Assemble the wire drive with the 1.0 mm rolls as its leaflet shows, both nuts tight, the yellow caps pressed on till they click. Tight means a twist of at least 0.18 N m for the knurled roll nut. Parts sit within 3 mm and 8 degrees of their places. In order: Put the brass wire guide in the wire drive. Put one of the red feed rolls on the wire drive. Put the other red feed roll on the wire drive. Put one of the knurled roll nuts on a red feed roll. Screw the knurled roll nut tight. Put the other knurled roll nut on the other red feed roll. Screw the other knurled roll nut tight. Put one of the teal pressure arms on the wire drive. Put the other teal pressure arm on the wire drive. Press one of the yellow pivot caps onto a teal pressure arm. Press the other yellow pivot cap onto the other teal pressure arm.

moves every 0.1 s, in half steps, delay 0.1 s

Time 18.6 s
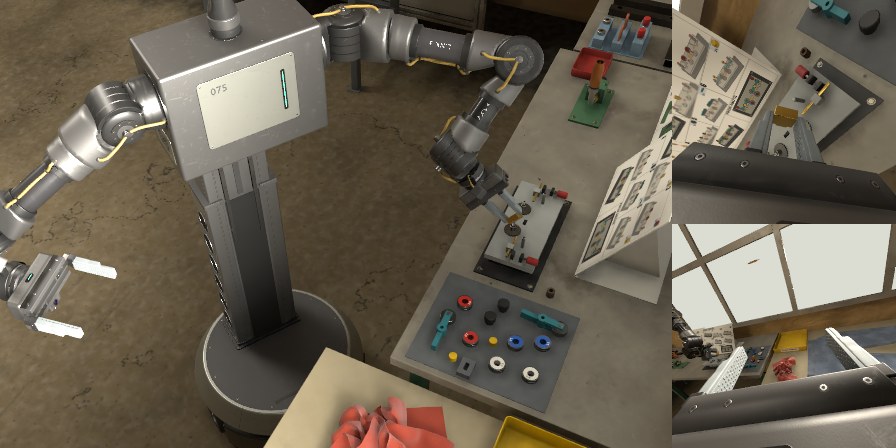C547 R391745437596507474474505404110e307777503 L591829557569567474429570492029e585736581

L511498514473480507500e513498612
L502496506484490505500e504486576
L498498501486492505500e501484572
L496500501486492505500e497494587
L498500501486492505500e492510598
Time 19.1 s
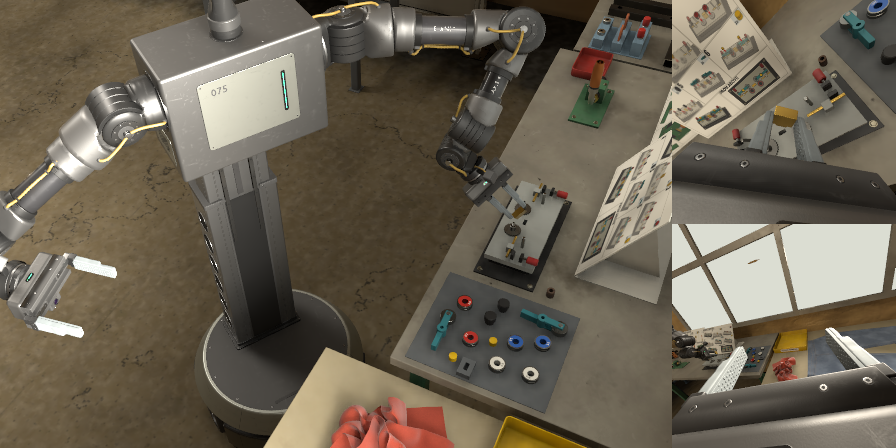C547 R391745436596507474474505404110e307778503 L593829561570566471429560463029e588735611

L502496503485492503500e488522591
Re500504500 L506492501485492503500e489524563
L507492500485492503500e493520538
L508494501479486505500e493524520
L512500506470480507500e491532514
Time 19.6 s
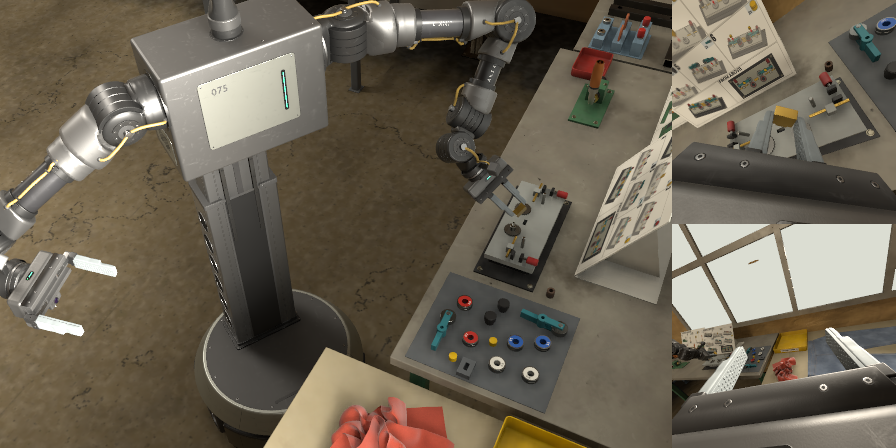C547 R391745437596507474474505404110e307777503 L594829563570565470431551449029e586741627

L518502511464474509500e491534519
L520506517457470512500e489532528
L523514525447464516500e484534536
L525526527444462519500e485532533
L519538523452468516500e487536517
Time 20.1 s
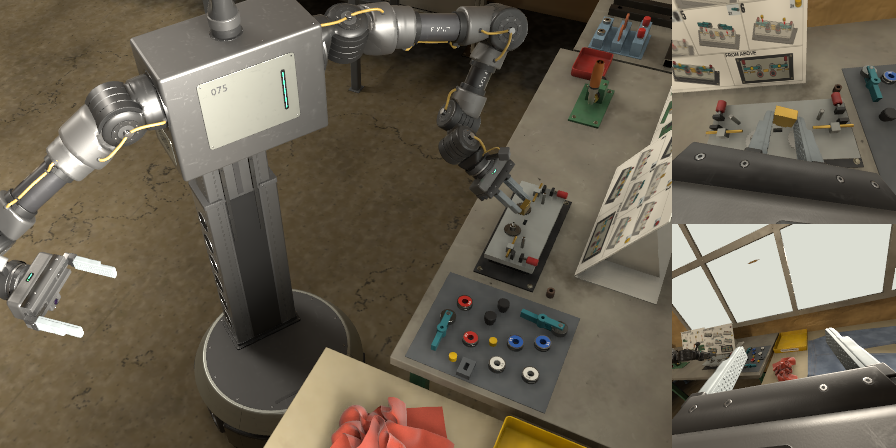C547 R391745437596507474474505404110e307778503 L598831568571561466444521420029e584748632

L512544513467478512500e493532500
L505530506482488506500
L501510502494496502500
hold
hold
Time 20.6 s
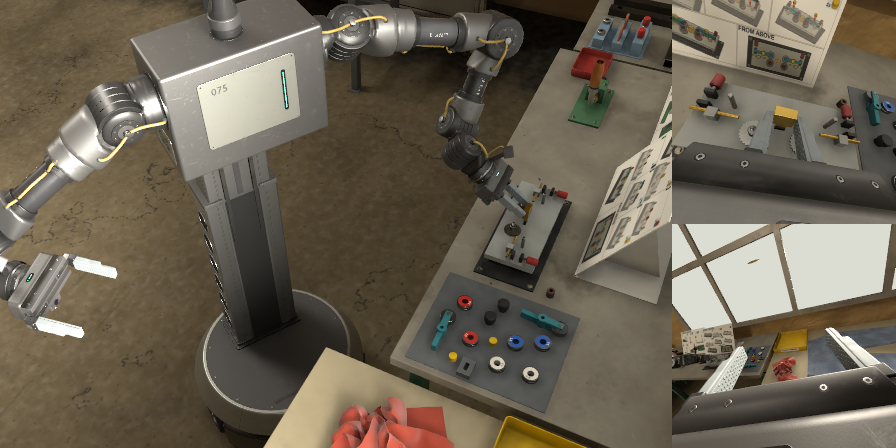C547 R391745437596507474474505404110e307777503 L601838570572559463455499411029e582754634

L500508500500498500500
L501518502
L502522499502498499500e496520495
L501518502
hold
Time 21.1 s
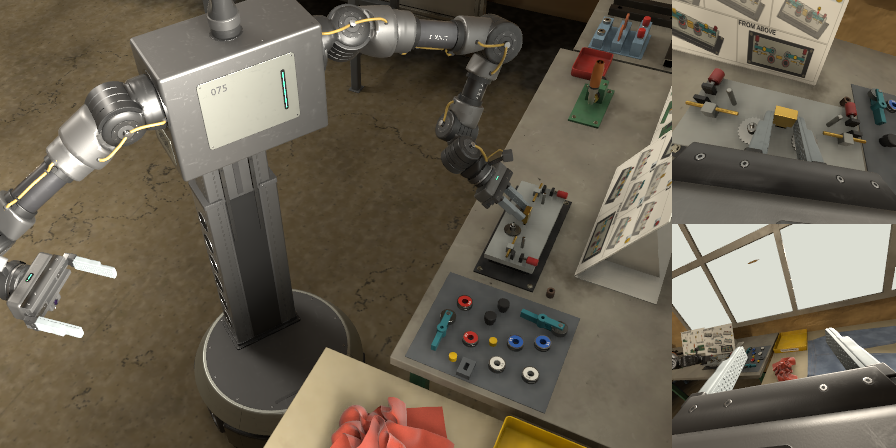C547 R391745437596507474474505404110e307777503 L601842570573559464456500410029e582757633

hold
hold
hold
L500510500
L500516500
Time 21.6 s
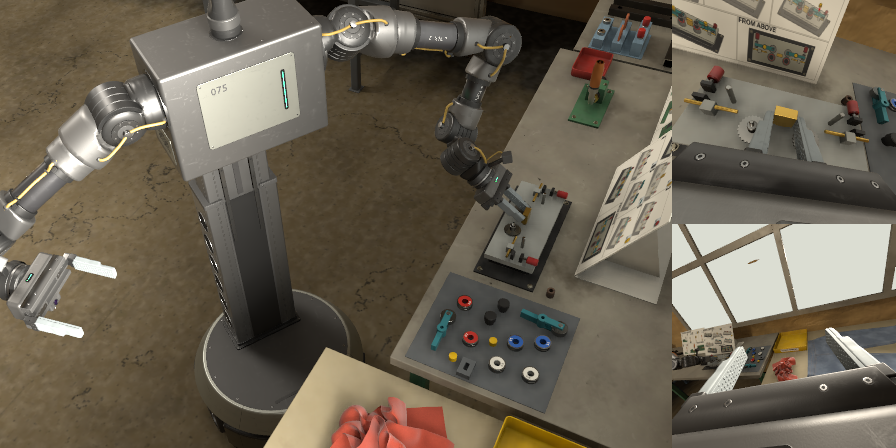C547 R391745437596507474474505404110e307777503 L601842570573559464456500410029e582757632

L500514500
hold
hold
L500500500500500500510
L500500500500500500509
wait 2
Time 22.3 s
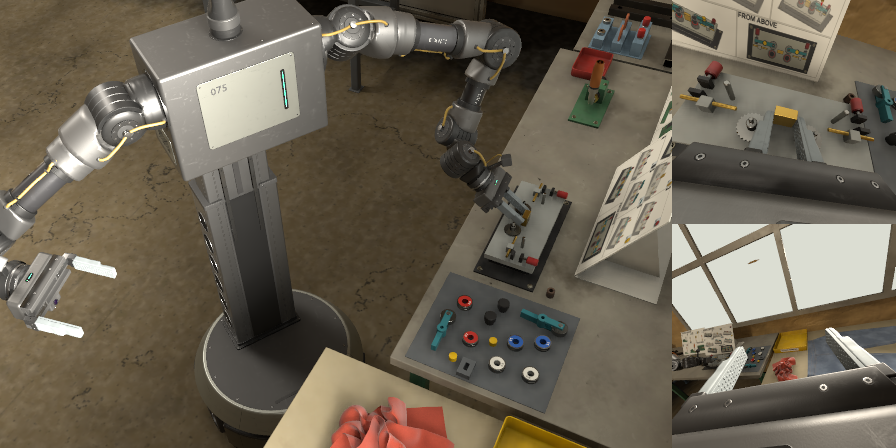C547 R391745437596507474474505404110e307777503 L601845570573559464456500410038e581759631

L500496500
L500474500
L495450494501500502500
L473442463504506505500
L449454431507514510514
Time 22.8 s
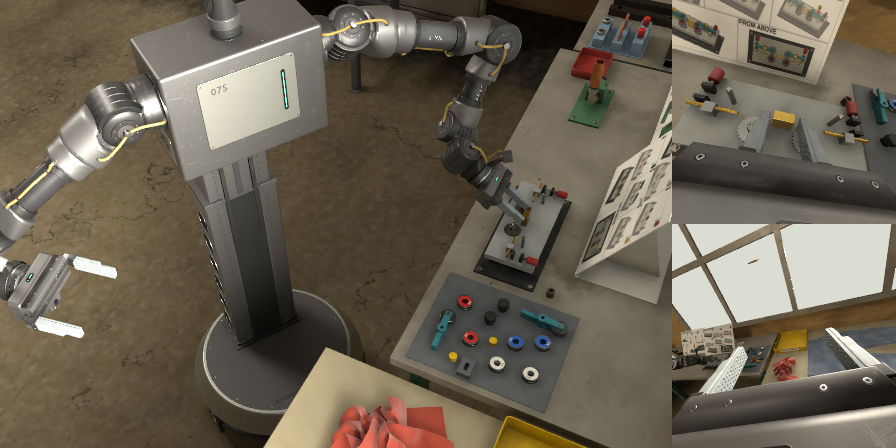C547 R391745437596507474474505404110e307777503 L600838569572559465456500410038e582754634

L442474421508516511500
L448492429507514510500
L451504437507512510500
L452506438507512510500
L455506442506512508500e511500445
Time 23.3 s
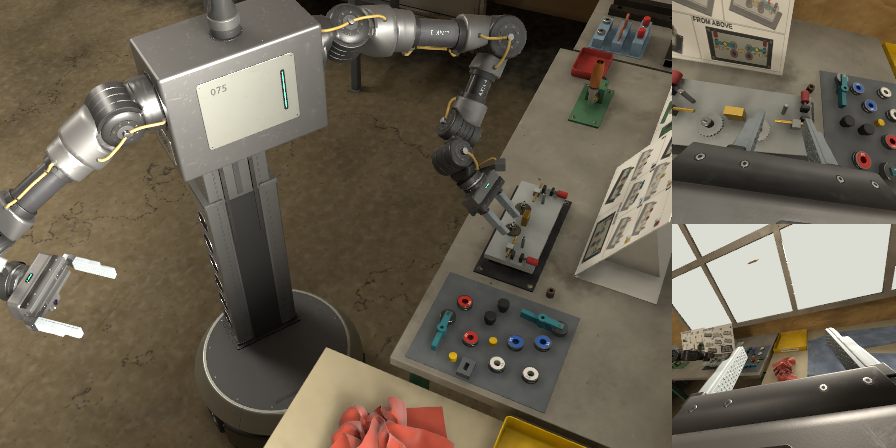C547 R391745437596507474474505404110e307777503 L587834551563567461445502416052e584753627

L453508443506514508500
L455510442508514507500
L446516430509516508500
L435522411509518513500
L425534401509522513500
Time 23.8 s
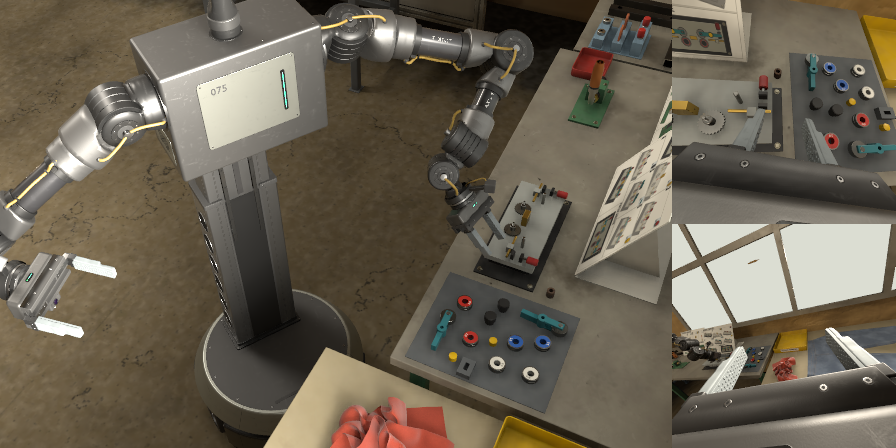C547 R391745437596507474474505404110e307778503 L575836535553573456435502424052e585758605

L425544401509522513500
L440554422507518510500e477532425
L460556450504512505500e482526456
L482542479501506502500
L494520495
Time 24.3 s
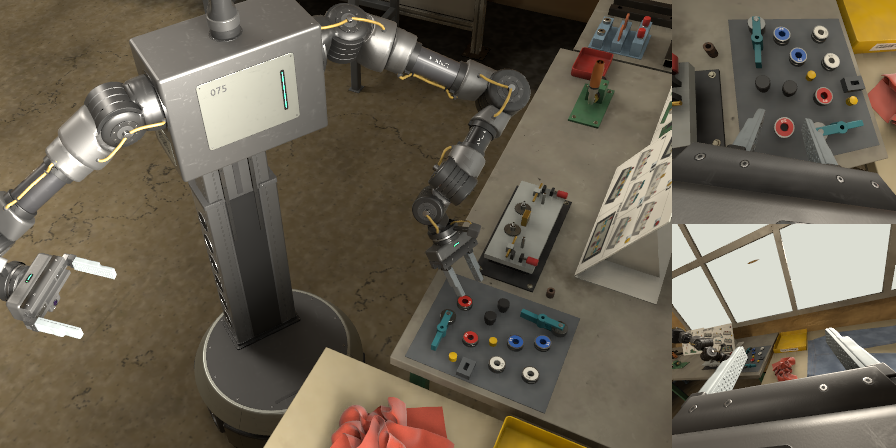C547 R391745437596507474474505404110e307777503 L561847516541579454425501434052e580765589

hold
hold
hold
L501520502
L501540502
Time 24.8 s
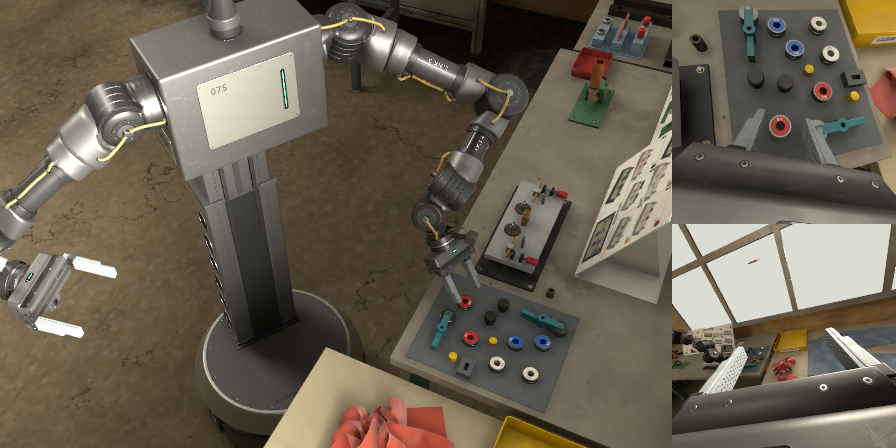C547 R391745437596507474474505404110e307777503 L560849515540579454424500435052e580767588

L501548502
L500538500
L500522500
hold
hold
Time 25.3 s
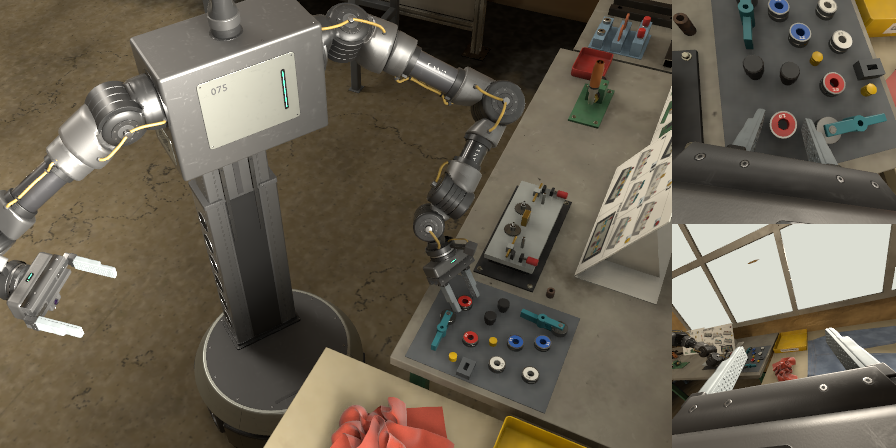C547 R391745437596507474474505404110e307777503 L560858515540579454424500435052e578770588

L500500500500500500460
L500500500500500500460
L500500500500500500460
L500500500500500500460
L500500500498500501464
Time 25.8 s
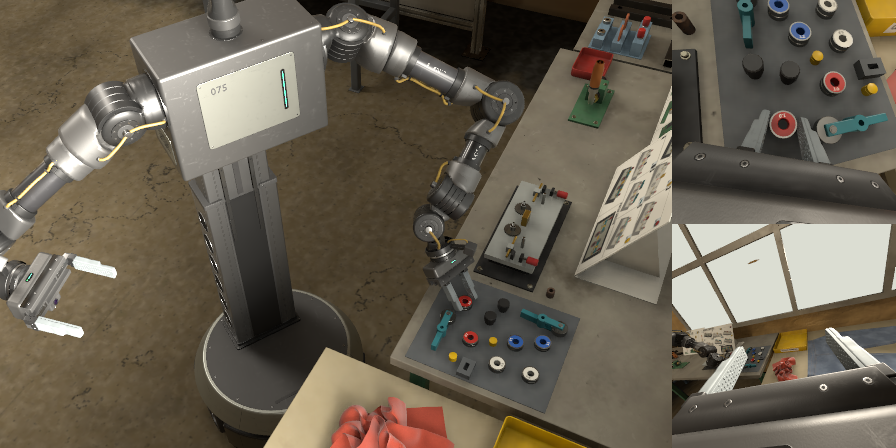C547 R391745437596507474474505404110e307777503 L560858515540579454424500435036e578770588

hold
hold
hold
hold
hold
L501474502
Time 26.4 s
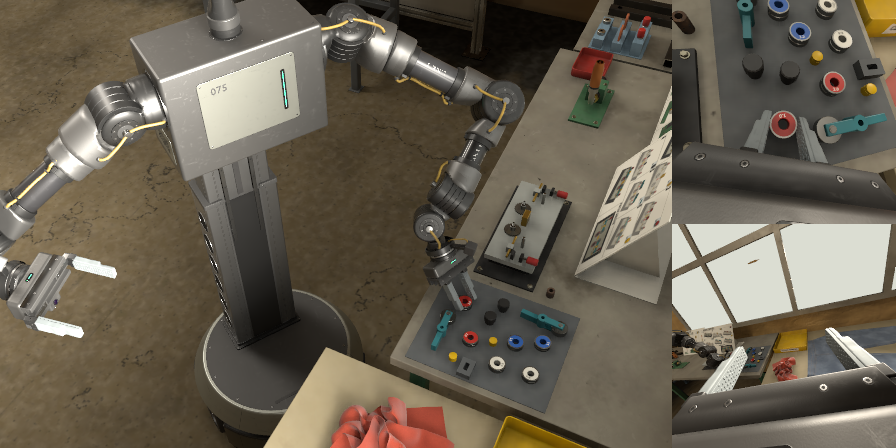C547 R391745437596507474474505404110e307777503 L560858515540579453424500435035e578770588

L505446506
L519422526501498502500
L535418551503496500500
L554428577502492499500
L564446594502490499500
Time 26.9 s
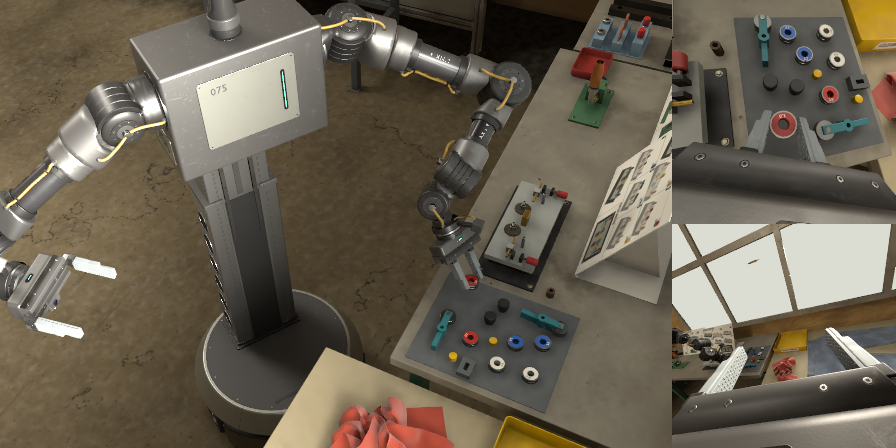C547 R391745437596507474474505404110e307777503 L565843522540579454425500434035e582764594

L571464607500490500500
L573474610500490500500
L576480613500490500500
L575482611500490500500
L573486610500490500500
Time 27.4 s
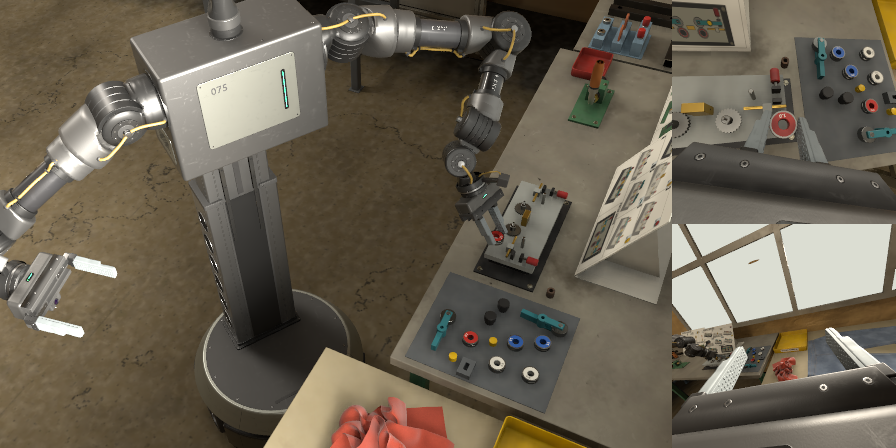C547 R391745437596507474474505404110e307777503 L584835551544580459432500426035e584748631

L573490610499490498500
L574496607499490498500
L570502602499492498500
L554514580500494500500
L536522556500496500500
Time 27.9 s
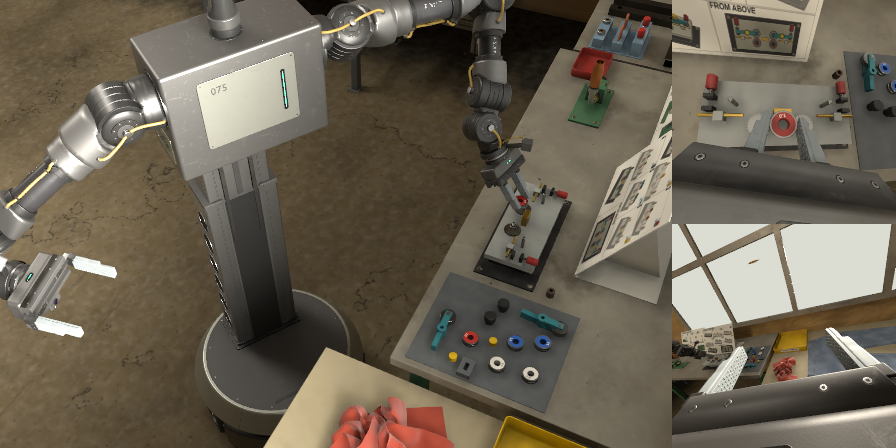C547 R391745437596507474474505404110e307777503 L601835577548579462438500422035e578736651

L517518527
L507508510
hold
hold
hold
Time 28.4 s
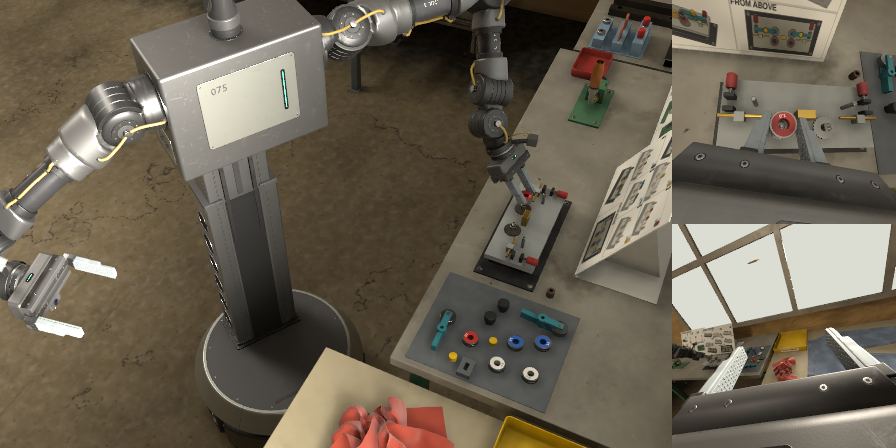C547 R391745437596507474474505404110e307777503 L604837580548579463439500421035e577735652

L500516500
L500530500
L500532500
L500522500
L498520501
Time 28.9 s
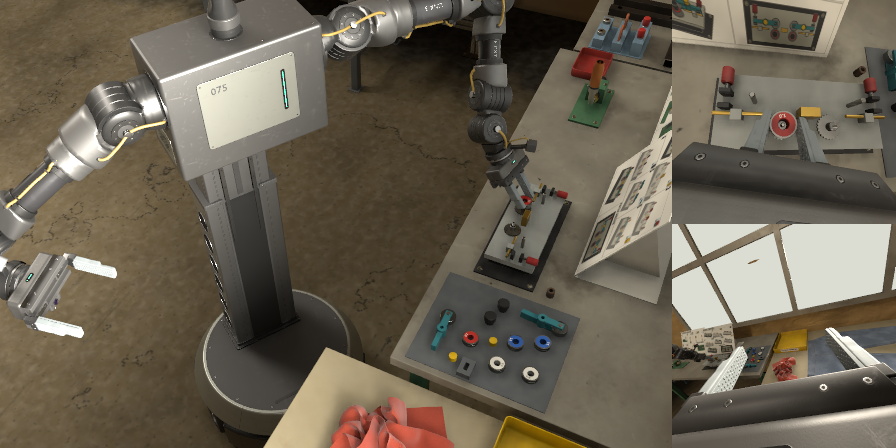C547 R391745437596507474474505404110e307777503 L604842580548579463439500421035e578738650

L498522501
L498516501
hold
hold
L500502500500500500510
L500502500500500500507
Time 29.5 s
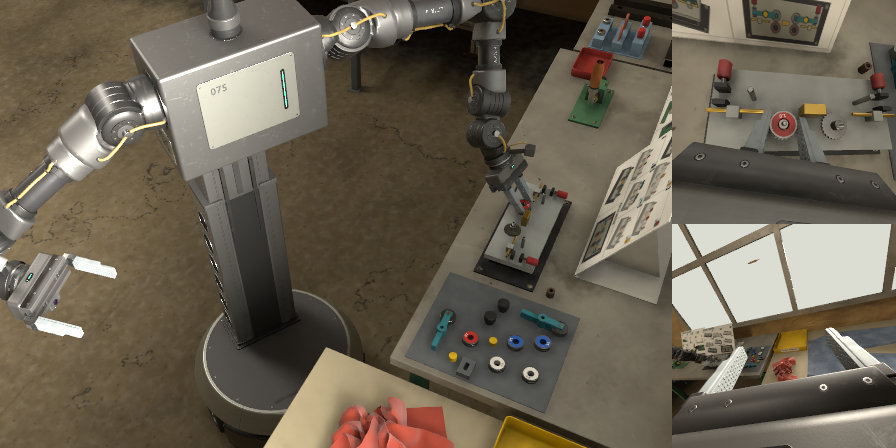C547 R391745437596507474474505404110e307777503 L604845580548579462439500421035e579740648

hold
hold
L500494500
L500474500
L498452494
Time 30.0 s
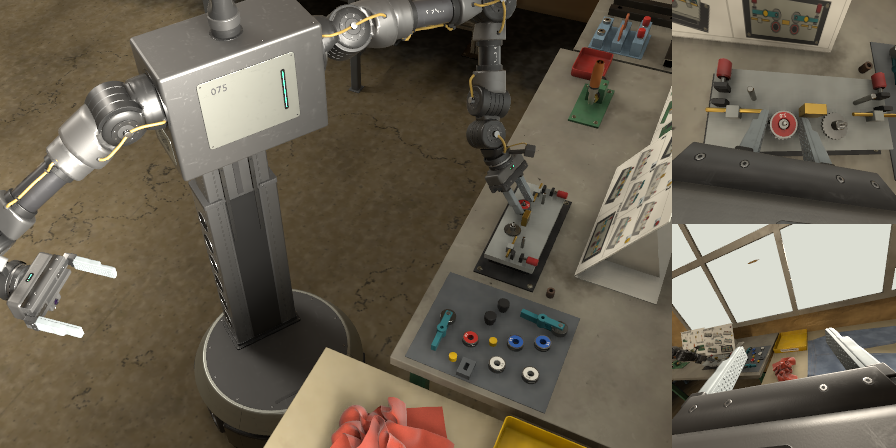C547 R391745437596507474474505404110e307777503 L603845580548579463439500421042e578739649

L484444465
L466452430500504500500
L453470403500506500500
L448486389500506500510e529540429
L446496383500506500500
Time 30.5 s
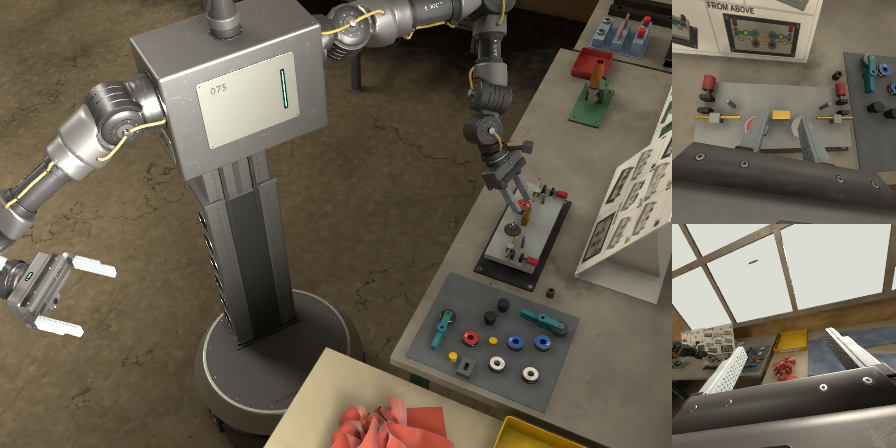C547 R391745437596507474474505404110e307777503 L598834569548579461437500422042e580739647

L445500381500506500500
L442506384500506500500
L443508383500506500500
L445508384500506500500
L443508383500506500500e497534358
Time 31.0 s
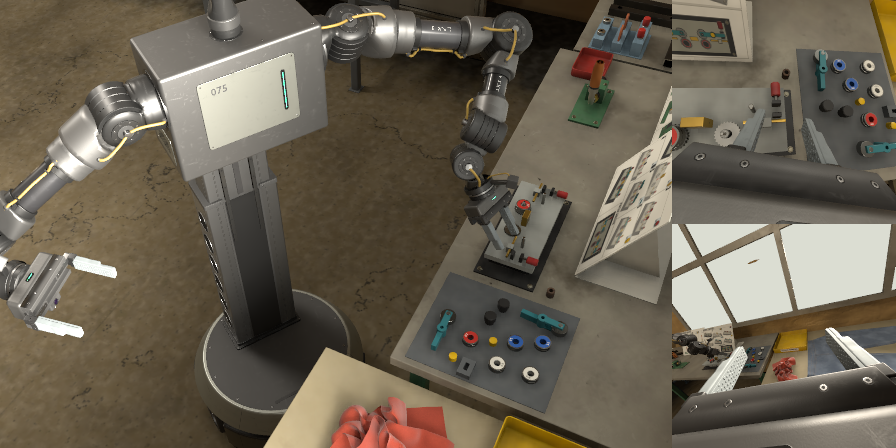C547 R391745437596507474474505404110e307778503 L583835536545579458433500426052e586753613

L443510383499506498500
L443514383499506498500
L445520389502506499500
L445522389500506500500
L449530396500506500500
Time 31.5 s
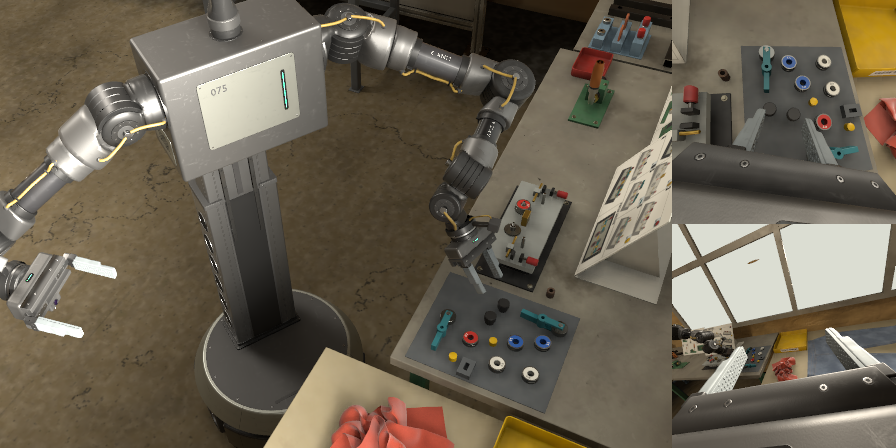C547 R391745437596507474474505404110e307778503 L569839507544578456429500430052e580762580

L454540407499506498500
L467546435
L482546461
L492530486500502500500
hold
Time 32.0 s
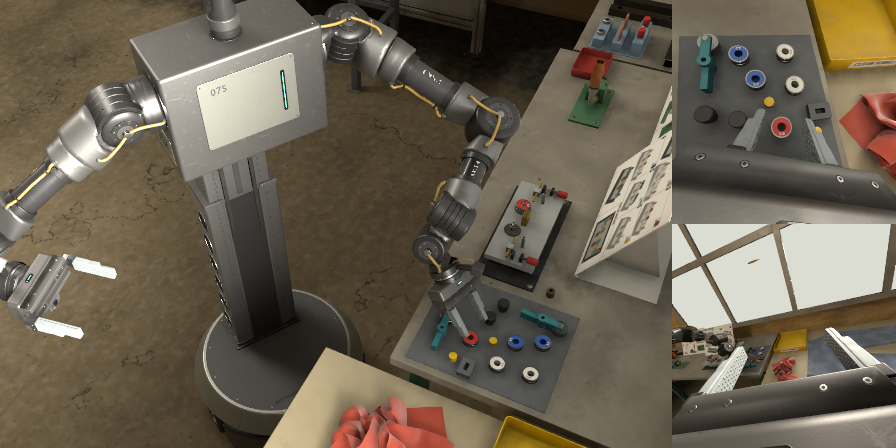C547 R391745437596507474474505404110e307778503 L560849489543578454427500432052e571769567

hold
L501500502
hold
L501510502
L501530502e499504498
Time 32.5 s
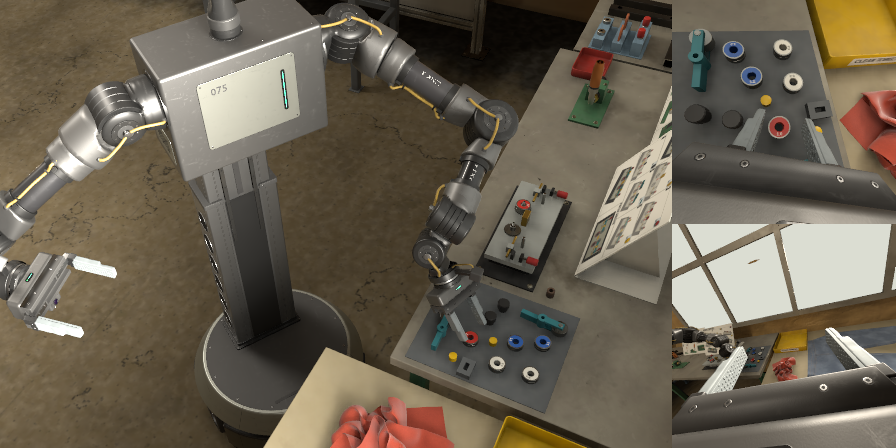C547 R391745437596507474474505404110e307778503 L560849489542578454426500433052e572769567

L500542503
L501544502
L498532501
hold
hold
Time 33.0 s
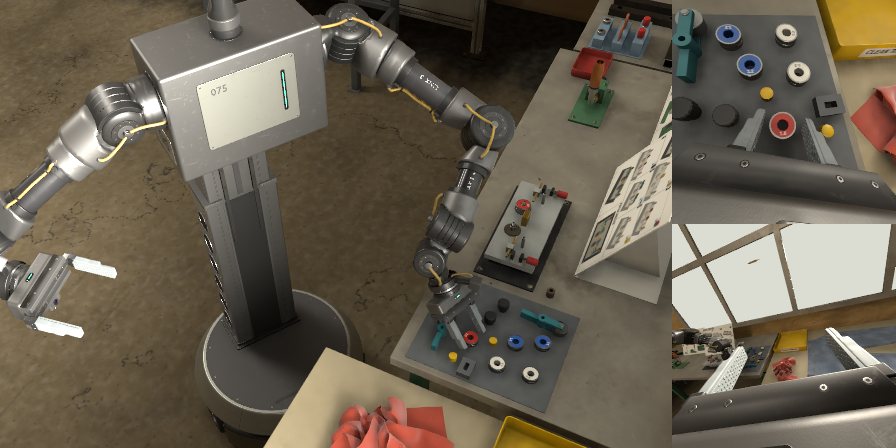C547 R391745437596507474474505404110e307778503 L561858490542578454426501433052e570771566

L501500502
L501500502498500501460
L500500500498500501460
L500500500500500500460
L500500500500500500463
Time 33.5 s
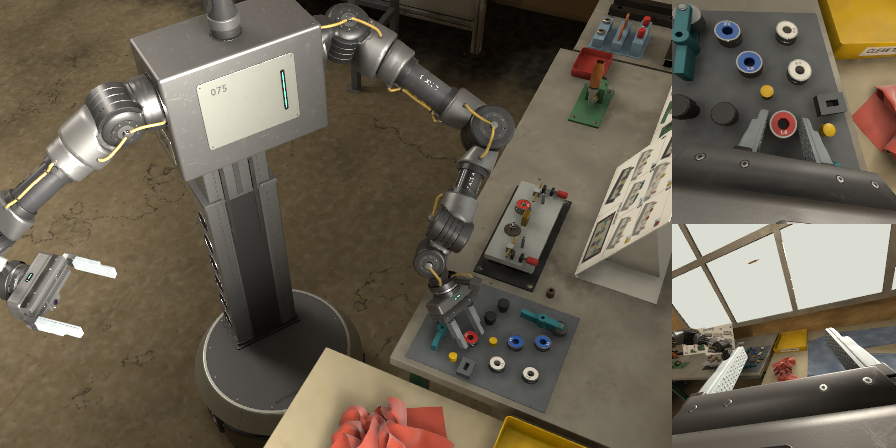C547 R391745437596507474474505404110e307778503 L561858490542578453426500433036e570771567

hold
hold
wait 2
L501474502
L503446508
L514422529500494500500
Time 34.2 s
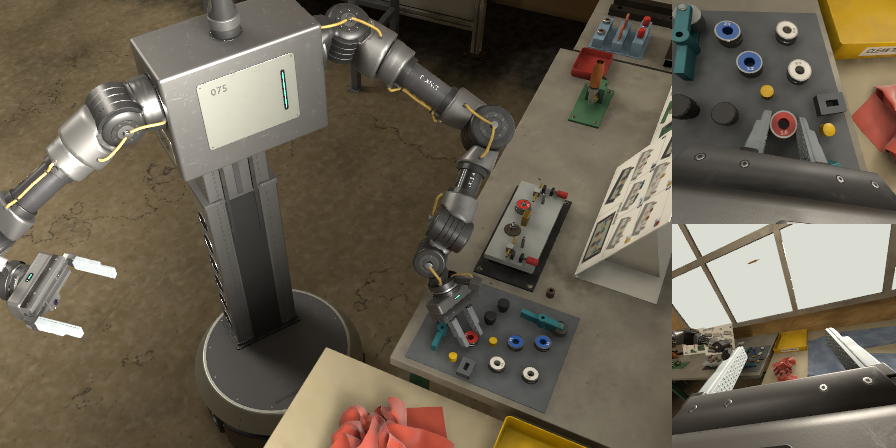C547 R391745437596507474474505404110e307778503 L561855490542578453426499433035e572769568

L528418559503488500500
L541428586503482500500
L553444605502476503500e535468558
L558464619501474502500e533470568
L561474624503474500500
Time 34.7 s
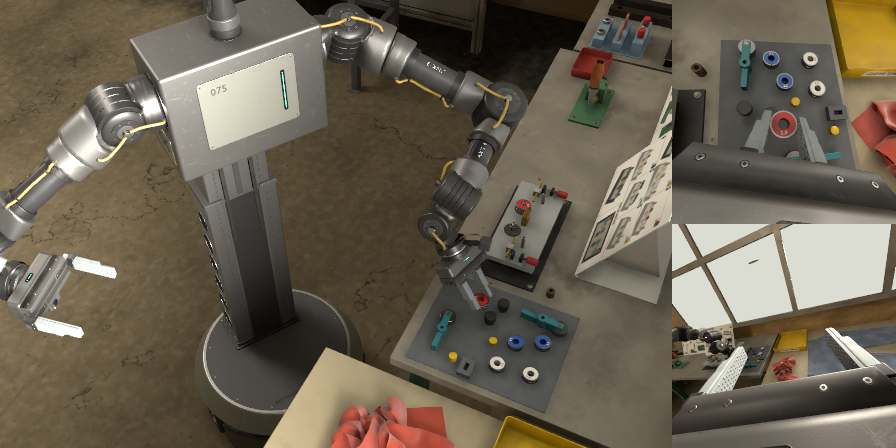C547 R391745437596507474474505404110e307778503 L569838508546579459435499424035e580762582

L561484627503474500500e528470581
L561488627503472500500e527460577
L559490628502472499500e524460584
L559492628502472499500
L558496623500474497500
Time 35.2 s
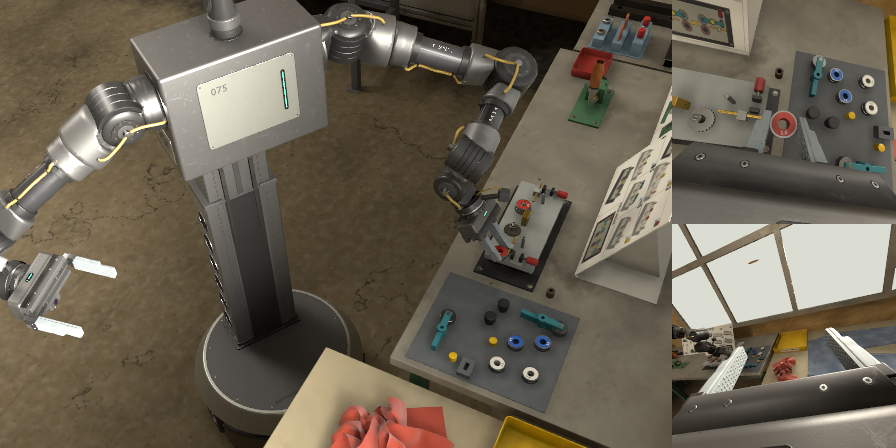C547 R391745437596507474474505404110e307778503 L582834536553579470452500412035e585755598

L553504615499476498500
L543514592499482498500
L528522561499488498500
L514516529
L505508511
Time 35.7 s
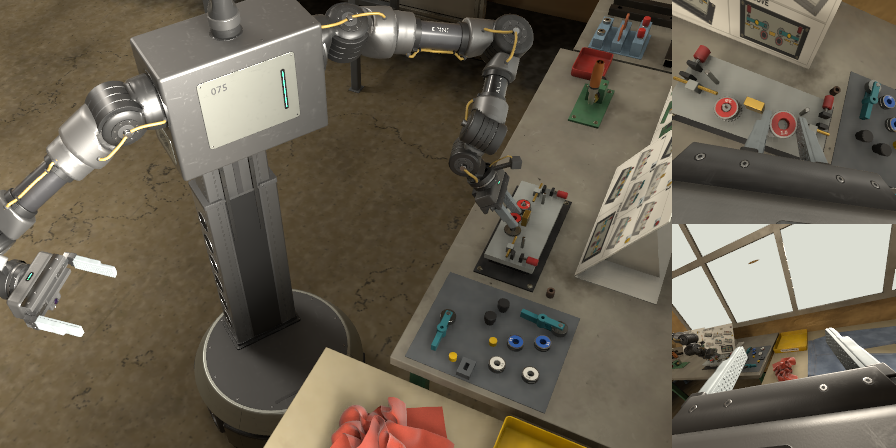C547 R391745437596507474474505404110e307778503 L594837562559578480469500405035e585750623

L500500500
hold
hold
L501516502
L501530502
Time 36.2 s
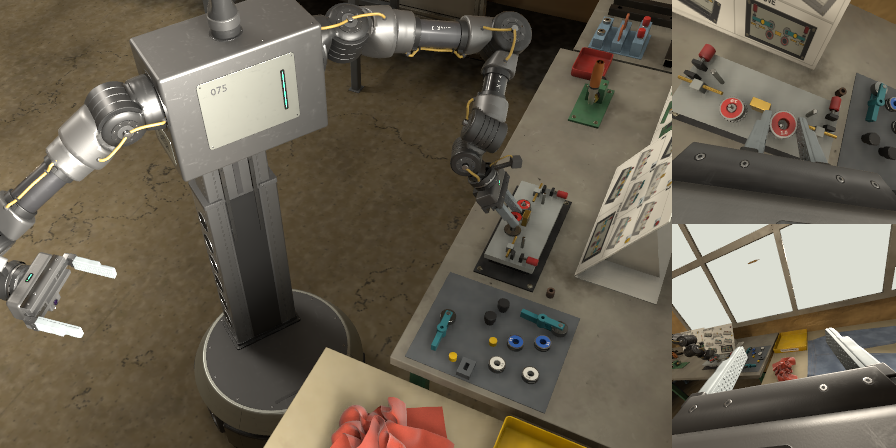C547 R391745437596507474474505404110e307777503 L594837563559578480469500405035e585751624

L501530502
L499522498
L498520501
L498522501
L500516500
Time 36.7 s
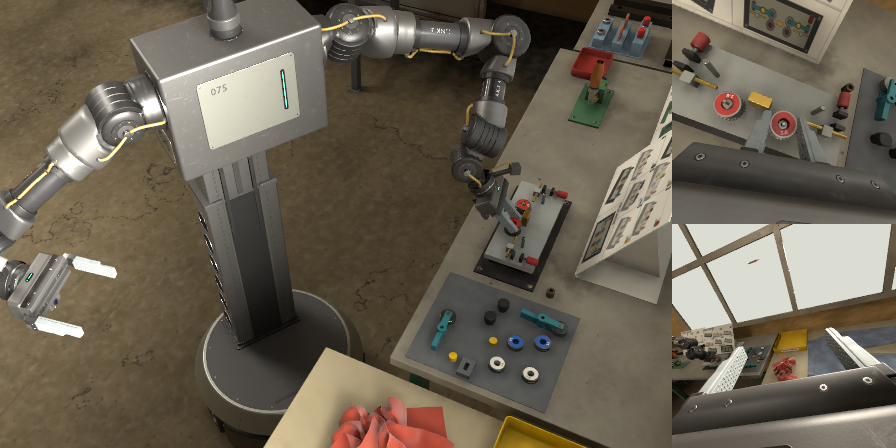C547 R391745437596507474474505404110e307777503 L594843563559578481469500405035e585753624

hold
hold
L500502500501500502510
L500502500501500502507
hold
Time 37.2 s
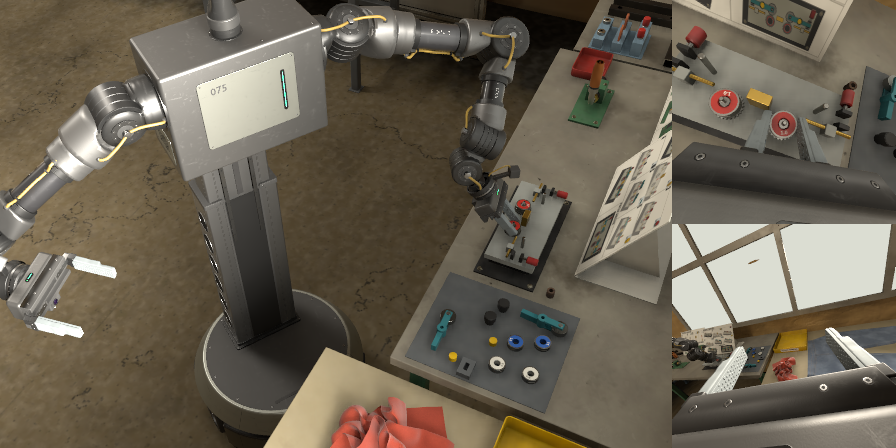C547 R391745437596507474474505404110e307778503 L594845563559578480469500405042e584754624

hold
L500494500
L500472500
L498450494497496502500
L491446472488478514500
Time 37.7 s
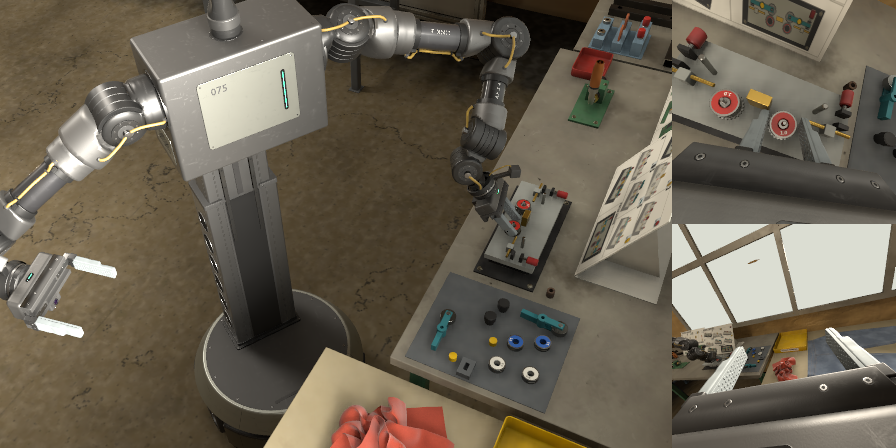C547 R391745437596507474474505404110e307778503 L595842563559578480469500405042e585752624

L487454445479458528503
L483474426476442538500
L481492420475436541500e508492412
L478506417478432541500e504484405
L480508418480430540500e500482408
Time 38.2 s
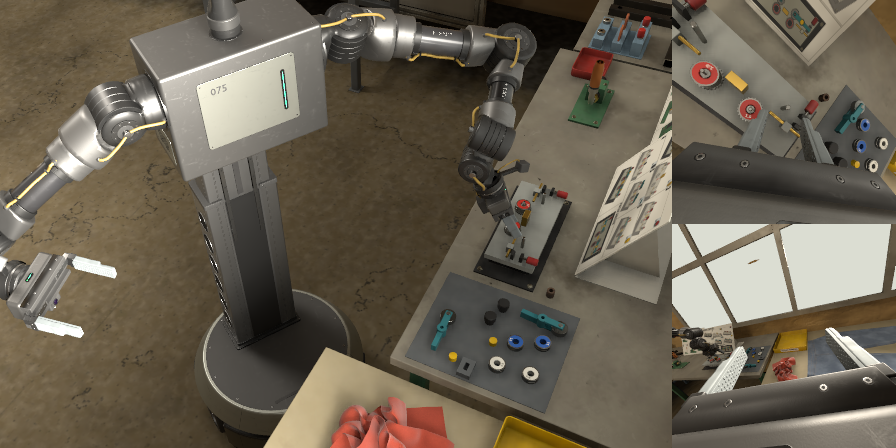C547 R391745437596507474474505404110e307778503 L591835550546588485506480402045e587751610

L477512418484430539500e495486409
L477514418487428537500e490492413
L478516417490428534500e484504415
L477520418493426535500e479508414
L478532419498426534500e471512407
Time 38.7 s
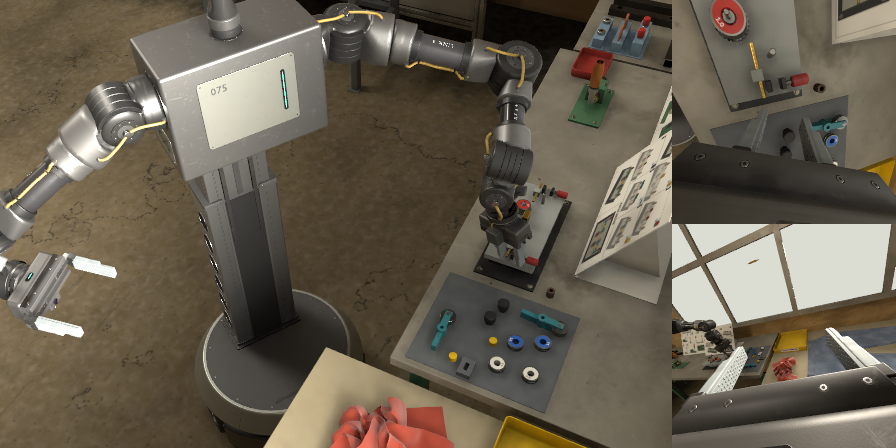C547 R391745437596507474474505404110e307778503 L586838529522597493567480429045e585749588

L479540421501428532500
L483552440504446522500
L490554463502466513500
L497538485501484504500
hold
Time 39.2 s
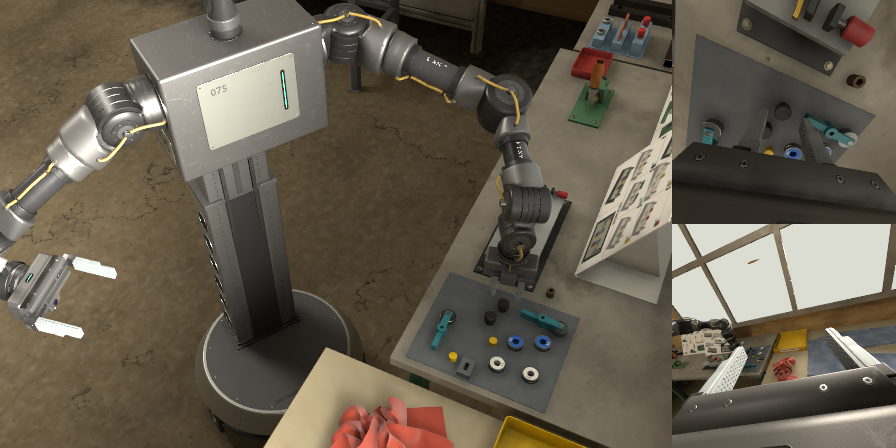C547 R391745437596507474474505404110e307778503 L581849512501600500596500472045e577755567

hold
hold
hold
L500514500
L500526500
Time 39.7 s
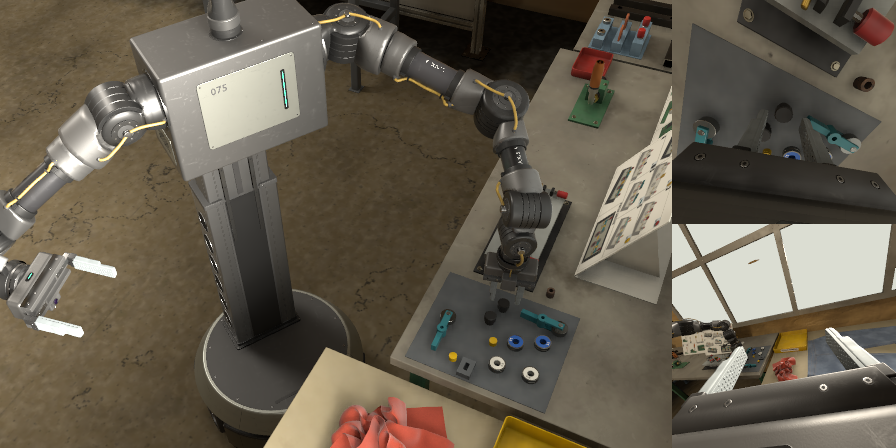C547 R391745437596507474474505404110e307778503 L581851512500600500597500475045e576757566

L500532500
L502526499
L500516500
hold
hold
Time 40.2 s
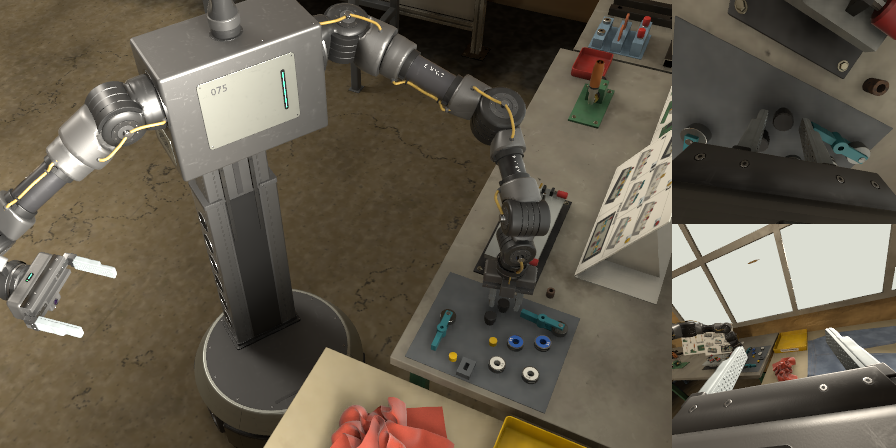C547 R391745437596507474474505404110e307778503 L581857512500600500597500475045e574760565

L500500500500500500460
L501500502500500500460
L500500500500500500460
L500500500500500500465
hold
